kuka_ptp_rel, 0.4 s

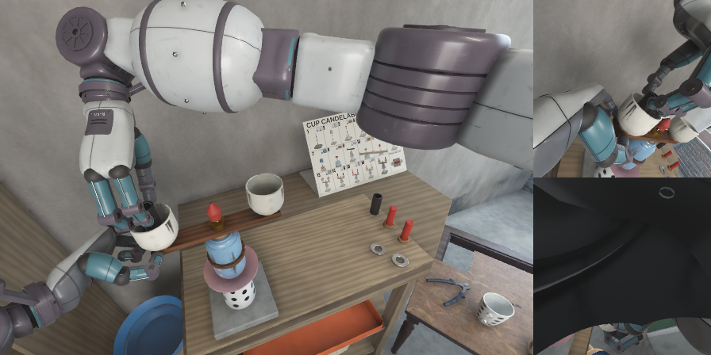R joints 108 -3 -81 39 123 -105 -100, 748 164 396, 0 3 -100, -86 52 1, 34, tips 21 31 153, 34 85 154, 9 85 154. L joints 46 29 -9 88 92 -71 22, 749 166 290, -25 -90 -37, -96 27 -1, 19, tips 24 -30 134, 25 -85 136, 9 -55 78. Torso joints 534. Camera 374 143 652, 69 -41 -59, -57 -82 -10

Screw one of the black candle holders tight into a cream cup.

R: PTP_REL {A1 0.05, A2 -0.50, A3 -0.04, A4 -0.73, A5 -0.12, A6 -0.30, A7 -0.39}
R: GRIP(34.0)
L: PTP_REL {A1 -0.03, A2 0.06, A3 0.15, A4 -0.21, A5 0.23, A6 -0.10, A7 -0.23}
L: GRIP(4.6)
